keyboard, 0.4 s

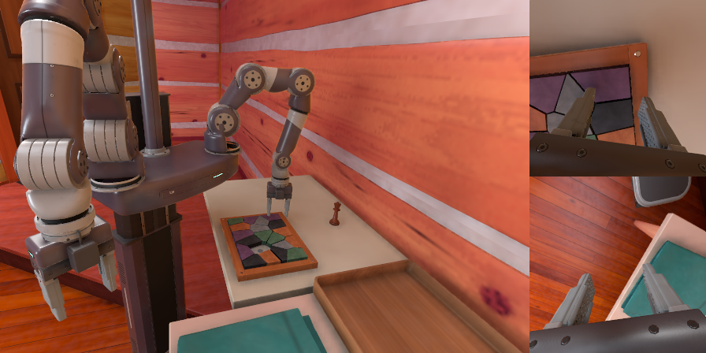R -268 363 350, -1 100 1, 60 0 80, 65. L 81 554 989, 0 100 -1, 100 0 -1, 58. Base. Camera 614, 2 38 93, 100 -5 0

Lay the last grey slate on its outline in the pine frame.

L> d30 w73
